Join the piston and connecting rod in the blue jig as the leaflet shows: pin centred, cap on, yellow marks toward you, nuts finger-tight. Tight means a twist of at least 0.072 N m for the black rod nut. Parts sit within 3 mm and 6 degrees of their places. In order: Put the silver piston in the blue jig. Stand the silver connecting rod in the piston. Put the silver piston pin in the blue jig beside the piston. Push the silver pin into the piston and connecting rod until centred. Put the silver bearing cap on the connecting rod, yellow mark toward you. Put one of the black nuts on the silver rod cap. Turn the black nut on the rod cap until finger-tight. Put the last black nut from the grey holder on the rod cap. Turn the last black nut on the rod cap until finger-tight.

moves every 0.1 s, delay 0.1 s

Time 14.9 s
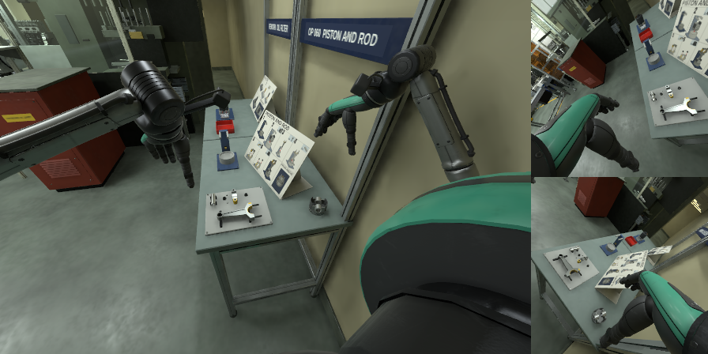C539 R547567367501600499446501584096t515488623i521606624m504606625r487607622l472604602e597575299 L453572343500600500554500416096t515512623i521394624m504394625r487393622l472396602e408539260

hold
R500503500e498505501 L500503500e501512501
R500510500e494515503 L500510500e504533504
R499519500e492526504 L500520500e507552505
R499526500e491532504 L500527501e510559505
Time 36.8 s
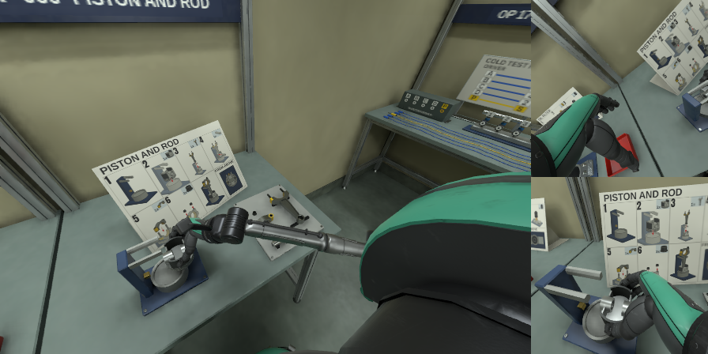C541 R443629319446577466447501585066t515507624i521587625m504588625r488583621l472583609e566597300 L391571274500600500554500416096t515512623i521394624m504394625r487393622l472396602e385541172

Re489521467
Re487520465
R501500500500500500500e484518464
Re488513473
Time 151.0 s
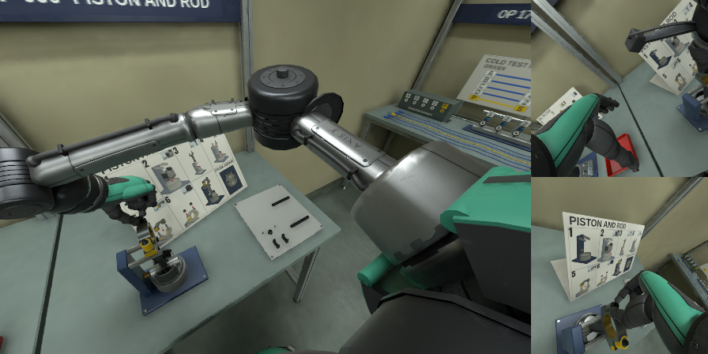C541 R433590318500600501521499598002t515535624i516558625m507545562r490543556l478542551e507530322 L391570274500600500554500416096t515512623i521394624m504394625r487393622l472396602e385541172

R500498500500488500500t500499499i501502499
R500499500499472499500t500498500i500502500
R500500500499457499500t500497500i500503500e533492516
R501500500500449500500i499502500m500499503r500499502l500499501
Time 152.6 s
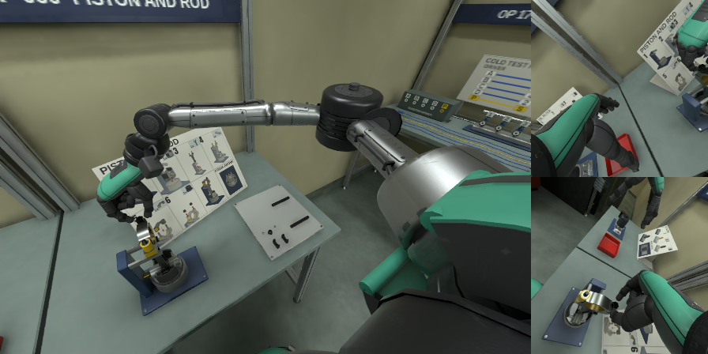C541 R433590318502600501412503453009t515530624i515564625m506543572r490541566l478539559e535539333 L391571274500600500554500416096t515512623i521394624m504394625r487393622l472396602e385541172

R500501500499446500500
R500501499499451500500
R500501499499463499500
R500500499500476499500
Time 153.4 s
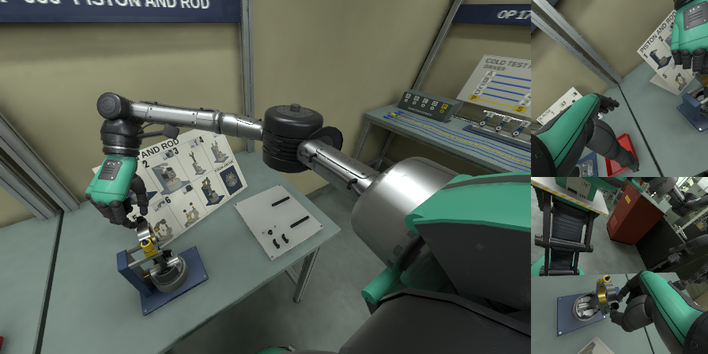C541 R433591318502600500486500401009t515530624i515564625m506543574r490541566l478539559e512544325 L391571274500600500554500416096t515512623i521394624m504394625r487393622l472396602e385541172

hold
Rt500501500
Rt500504500i500497500
hold
R500499501500503500500t500504500i500496500e502495502
R500499501500510500500t500501500i500499500
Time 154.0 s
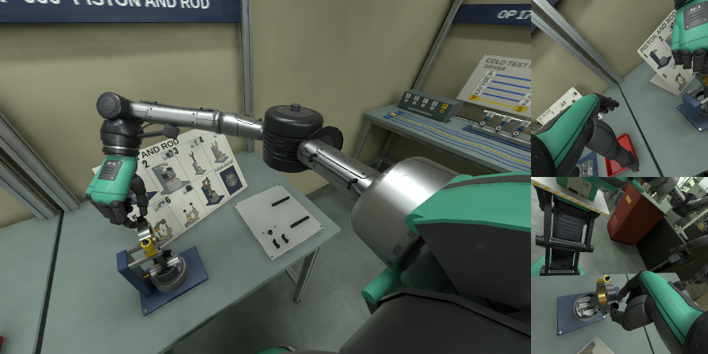C541 R433591318502600500486501401006t515532624i515563625m506543574r490541566l478539559e512544325 L391571274500600500554500416096t515512623i521394624m504394625r487393622l472396602e385541172

R500500500500520500500t501506498i501494498m500500499r500500499l501500499
R501500500500536500500t501512496i502488496m500500497r500500497l501500497
R501500501501549500500t501514496i502487496
R501499501500556501500t501515495i502487495m500500497r500500497e550490515
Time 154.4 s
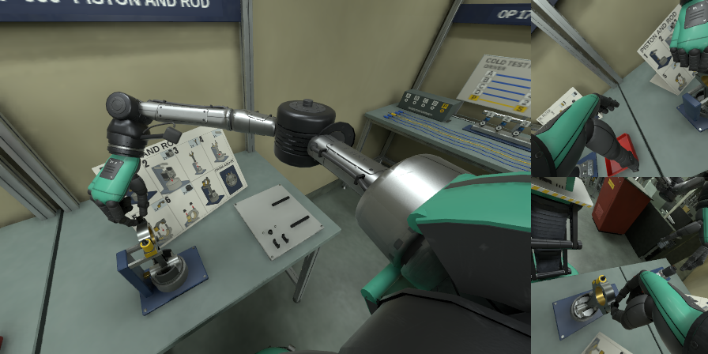C541 R433591318503600501460502408002t515535624i516559624m506543573r490541565l479539558e520543328 L391570274500600500554500416096t515512623i521394624m504394625r487393622l472396602e386541172

R501499500500557501500t502515495i502486495m500500497r500500497l500500498
R500499499500553501500m500500497l500500498
R499499499500549501500m500500497r500500497l500501498
R499499500501546501500m500500497r500500497l501501498
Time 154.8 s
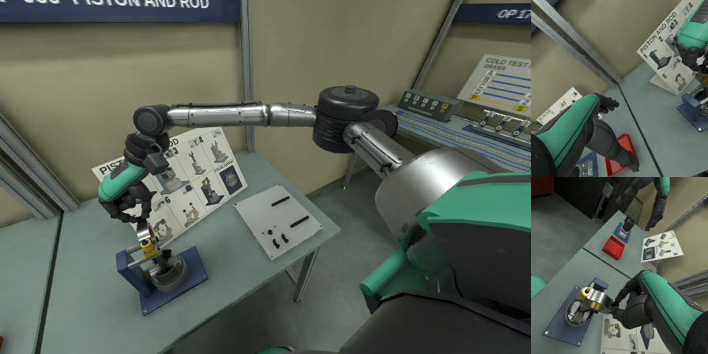C541 R433591318503600500408503461000t515536624i516559624m507544569r490540561l479539555e536537333 L391570274500600500554500416096t515512623i521394624m504394625r487393622l472396602e385541172

R500499500501545501500
R500499500501545501500m500500497r500501497l500501498
R500499500500550501500
R500499500500555501500
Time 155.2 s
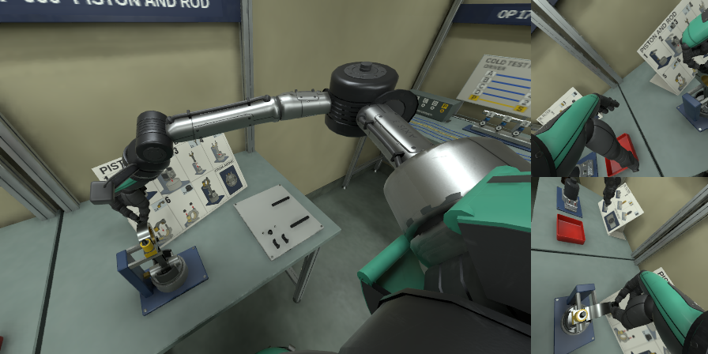C541 R433591318502600500403502522000t515536624i516559624m507544566r490541558l479541553e538529332 L391571274500600500554500416096t515512623i521394624m504394625r487393622l472396602e385541172

R500499500501559500500m500501498r499501499l500501499
R499499501501560500500e453495487
R499499500501560500500
R500499500501559499500
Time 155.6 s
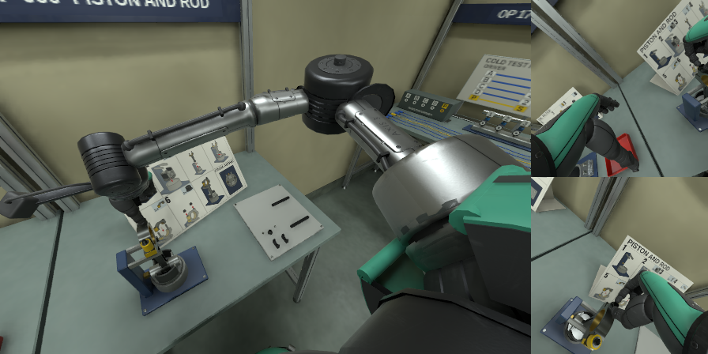C541 R433591319500600499447501585001t515536624i516558624m507545563r490542556l478542551e525527329 L391571274500600500554500416096t515512623i521394624m504394625r487393622l472396602e385541172

R501501500501549498500t502511496i501492497r500501499e458505481
R501502499500536498500t501509497i501493497r500501500
R501502500500521499500t501510497i501492497
R501502500500510499500t501510496
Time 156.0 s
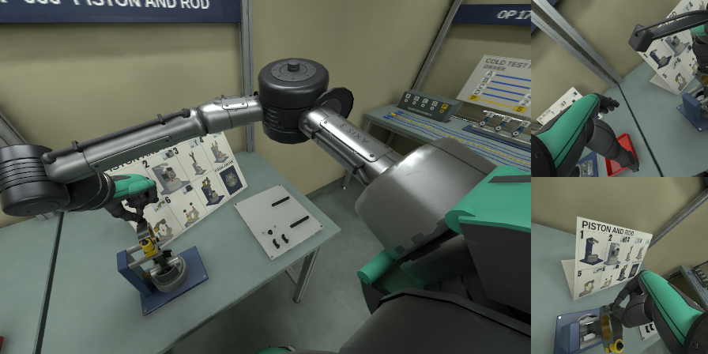C541 R433590319499600501511499599000t515541622i517553623m507545563r490542556l478542551e510528323 L391571274500600500554500416096t515512623i521394624m504394625r487393622l472396602e385541172

R501502500500504499500
hold
hold
Rt501509497
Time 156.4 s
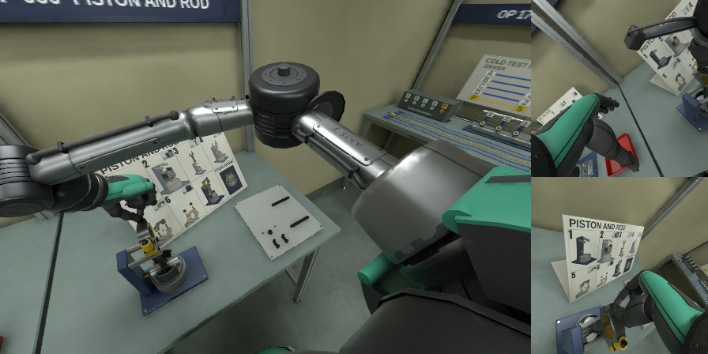C541 R433589319499600501520499598000t515541622i517553623m507545563r490543556l478542551e507529322 L391571274500600500554500416096t515512623i521394624m504394625r487393622l472396602e385541172

R500501500499499499500t501503499i501498499m500500502r500499502l501499502
R500501500499494499500t500494501i499506501m500499504r500498507l501497504
R500500500499486499500t499489502i498511502m499499510r500498506l501498507
R501500500500471499500t500487502i498511502
R501501499500457499500t500487502r500500502l500500504e533492516
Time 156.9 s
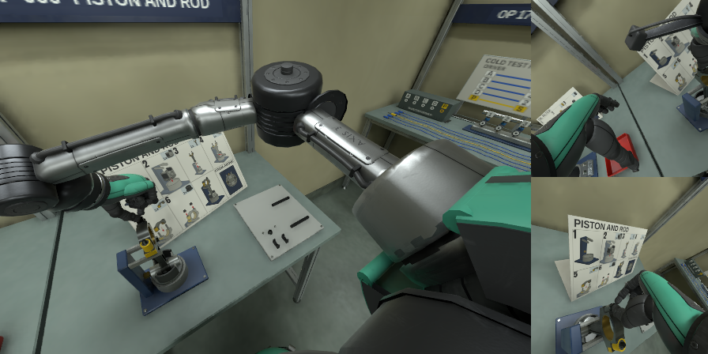C541 R433589319500600501512499599000t515538623i516558624m507544568r490541562l479539555e509529323 L391571274500600500554500416096t515512623i521394624m504394625r487393622l472396602e385541172

R501501499500449499500t500493501i500502501m500500502r500500502
R501499500499447500500t500499500m500500501r500500502
R501500500499446500500t500502500m500500501r500500502e545502515
R500500500499446500500
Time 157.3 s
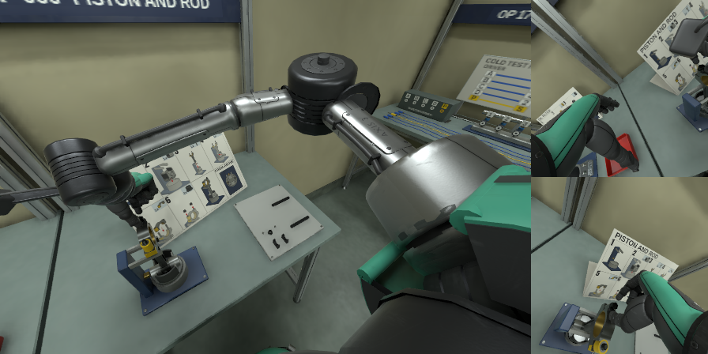C541 R433590319501600500450500587013t515527624i515565626m506543573r490540564l479539559e523527329 L391571274500600500554500416096t515512623i521394624m504394625r487393622l472396602e385541172

R500500500499447500500
R500500500499448500500
R500499501499450501500e517508503
R500499500499452501500 Le500500500
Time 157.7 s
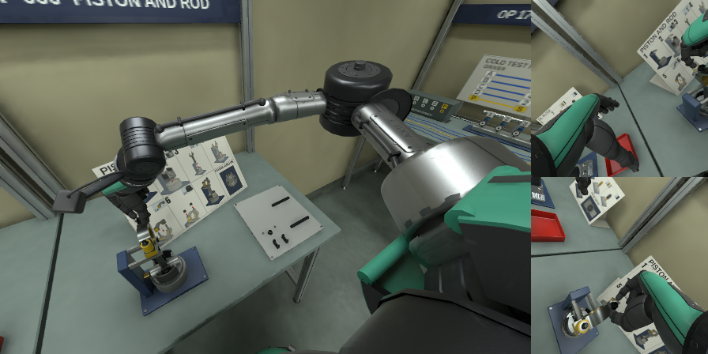C541 R433590318503600500405502531011t515529624i515565626m506543574r490540566l479539559e537530332 L391571274500600500554500416096t515512623i521394624m504394625r487393622l472396602e385541172

R500498501499453501500
R500502500499452500500
R499499500499451500500
R499500499499449500500
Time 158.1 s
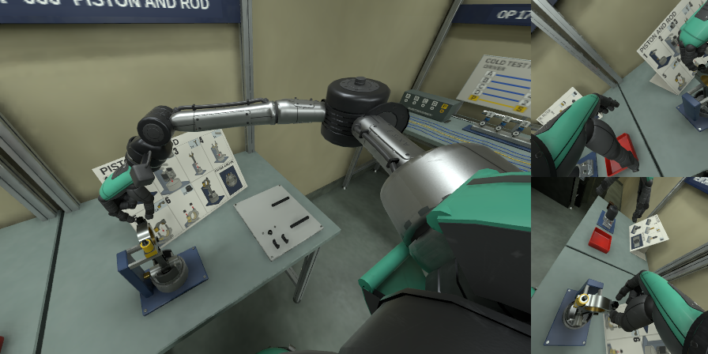C541 R433590318502600501406502466011t515529624i515565626m506543574r490540566l479539559e537536333 L391571274500600500554500416096t515512623i521394624m504394625r487393622l472396602e385541172

R500500499499447500500
R500501499499446499500e452506486
R500501499499452499500
R500500499499464499500
